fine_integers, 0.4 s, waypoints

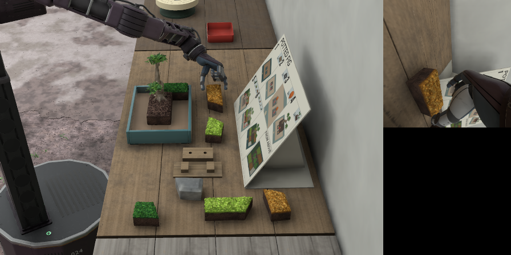R 550 -411 62, -33 -63 -70, 88 -47 0, 44, tips 13 1 104, 13 77 106, 6 36 62, -9 34 55, -18 33 50. Base. Camera -213 -1638 957, 39 71 -59, 87 -49 -2
55004,-41082,6162,22121,13357,-9221,4355,1276,65,10441,1280,7738,10552,564,3623,6189,-857,3396,5535,-1837,3321,4983,0,0,0

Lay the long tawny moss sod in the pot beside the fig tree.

55073,-40992,3678,22098,13381,-9205,4350,1273,74,10443,1284,7754,10551,564,3623,6198,-860,3397,5537,-1821,3321,4994,1,-5,4
